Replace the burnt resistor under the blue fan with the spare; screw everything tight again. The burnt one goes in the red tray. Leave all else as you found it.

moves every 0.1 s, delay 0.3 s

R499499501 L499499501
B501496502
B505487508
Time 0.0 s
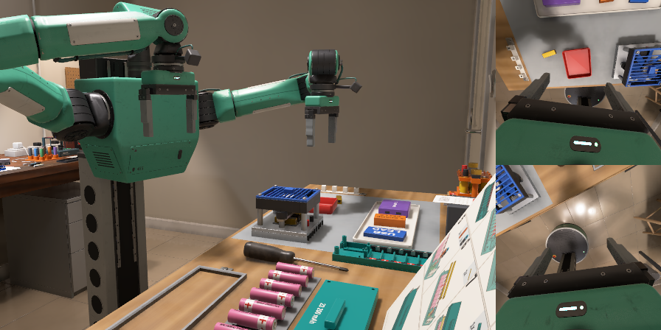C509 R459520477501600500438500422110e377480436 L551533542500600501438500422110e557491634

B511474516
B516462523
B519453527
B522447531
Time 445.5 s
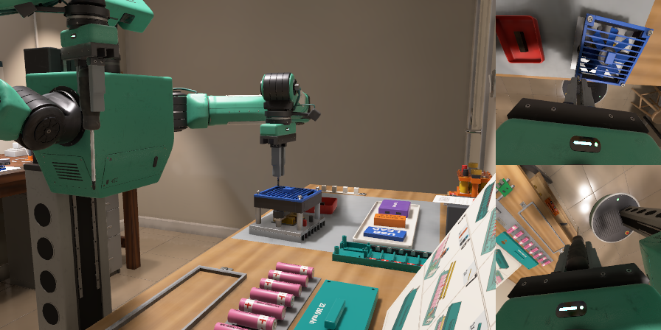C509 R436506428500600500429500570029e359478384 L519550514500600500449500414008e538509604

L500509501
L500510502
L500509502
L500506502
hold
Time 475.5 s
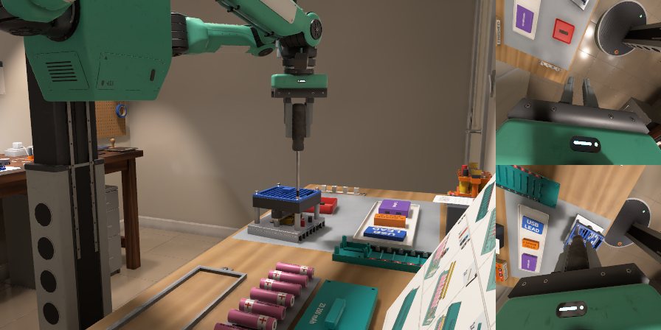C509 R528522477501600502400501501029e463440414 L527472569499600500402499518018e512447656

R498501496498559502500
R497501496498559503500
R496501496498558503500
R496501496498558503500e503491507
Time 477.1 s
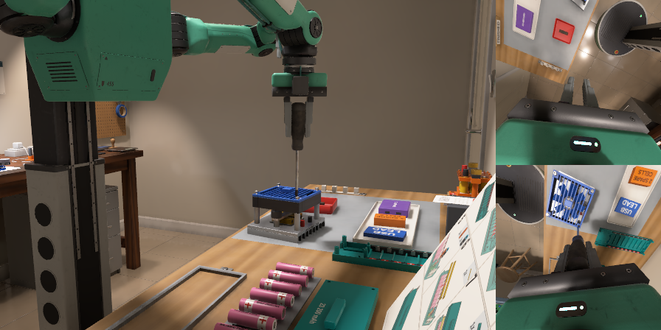C509 R527521475500600500600500498029e464425419 L527472569499600500402499518018e512447656

R500499501501441499500e501509498
R499499502501441499500
R499499502500442499500
R499499501501442499500
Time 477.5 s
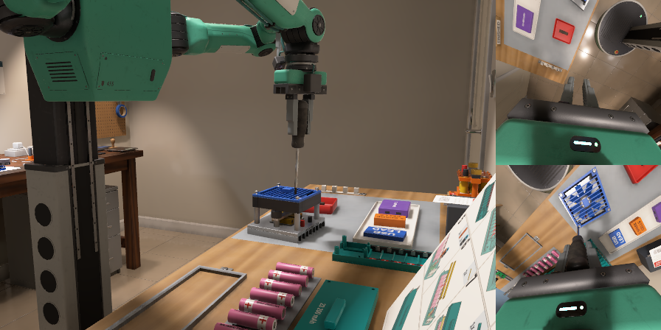C509 R528520475499600500565501576029e464431417 L527472569499600500402499518018e512447656

R498499501501441500500
R498499501501441499500e502508500
R498499502501441499500
R497498502500441499500
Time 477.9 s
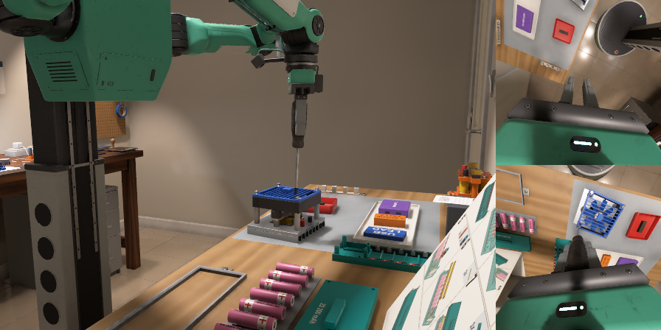C509 R529520476500600500483500598029e464435416 L527472569499600500402499518018e512447656

R496499501500442499500
R496499500501442500500e500508498
R497499499501441500500e500505499
R497499499501441500500
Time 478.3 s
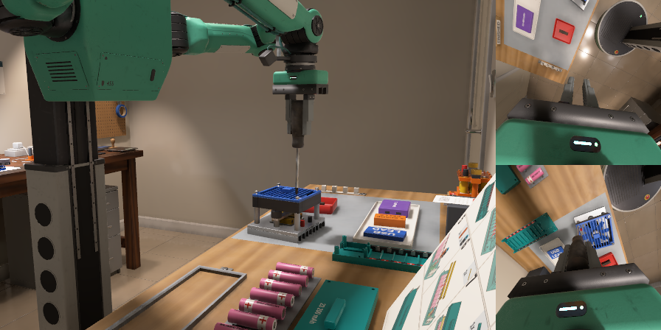C509 R528520477500600500419501558029e464437415 L527472569499600500402499518018e512447656

R497499499500441499500
R497498499500441499500
R496499499501441500500
R497499498501442500500e500505499
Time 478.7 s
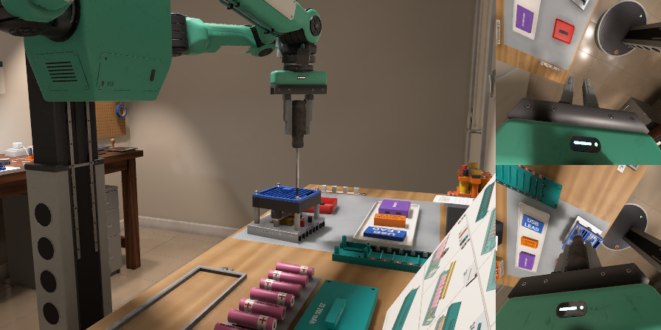C509 R527520477500600500403500474029e463440414 L527472569499600500402499518018e512447656

R498499497500442499500
R498499497500446499500
R498499499500466500500
R498499500500488500500
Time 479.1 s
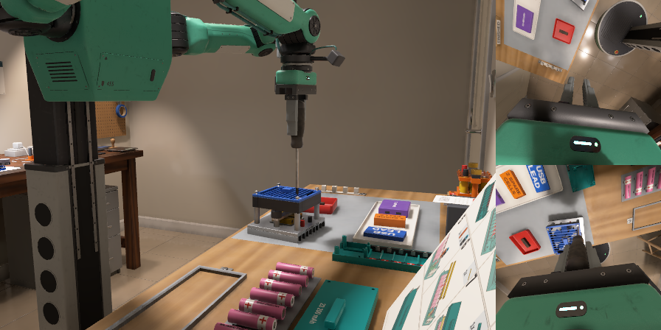C509 R527520476500600501470501405029e462443412 L527472569499600500402499518018e512447656

R498499500
hold
hold
R498502500
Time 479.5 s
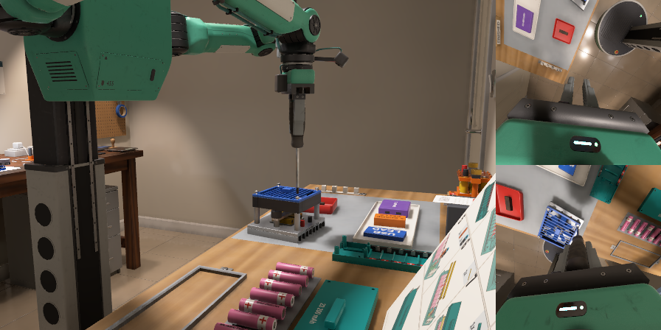C509 R527520476500600500511500401029e462444412 L527472569499600500402499518018e512447656

R499505500500504500500
R499505501500524500500e503500504
R499503501500546500500
R499500501500556500500
R499500500499558500500
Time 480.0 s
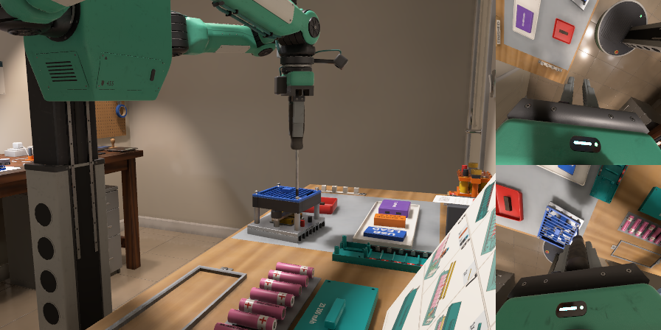C509 R526521476500600500508500400029e462444412 L527472569499600500402499518018e512447656

R499500500499558500500
R499500499499559500500e503496504
R500500498499559501500
R500500498498559501500
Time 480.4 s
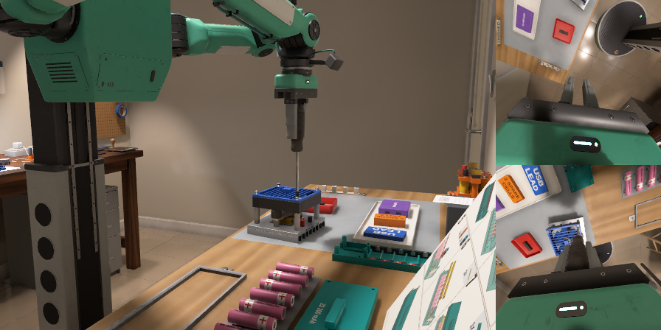C509 R527522477500600501428501431029e463443413 L527472570499600500402499518018e512447656

R499500498498558501500e504495506
R498500497498559502500
R498500497498559502500e504492507
R498500497498558502500
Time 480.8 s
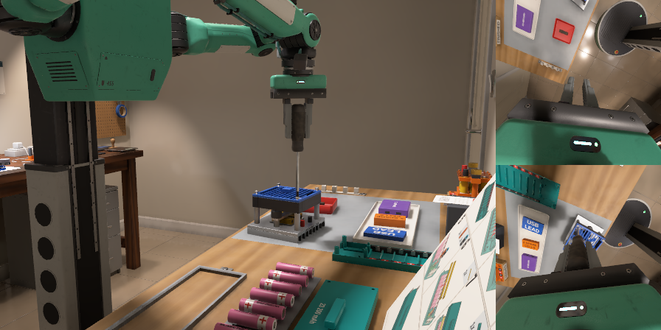C509 R528522477501600501401501512029e463441413 L527472569499600500402499518018e512447656

R497500497498558502500
R497500497498559503500
R496500497499558503500
R496500498499559502500e504493507
